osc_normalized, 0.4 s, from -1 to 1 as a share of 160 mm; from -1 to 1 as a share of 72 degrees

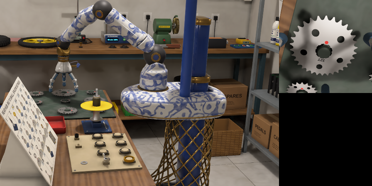R 499 -243 40, 0 1 -100, 7 100 1, 139, tips 0 -78 146, 67 39 147, -67 38 146. Base. Camera 602 2030 689, -22 -93 -28, -98 21 4

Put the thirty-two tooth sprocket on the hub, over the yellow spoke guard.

[0.008, -0.021, -0.010, 0.002, -0.001, 0.004, -0.96, 0.000, 0.000, 0.000, 0.000, 0.000, 0.000, 0.000, 0.000, 0.000, 0.000, 0.000, 0.000]
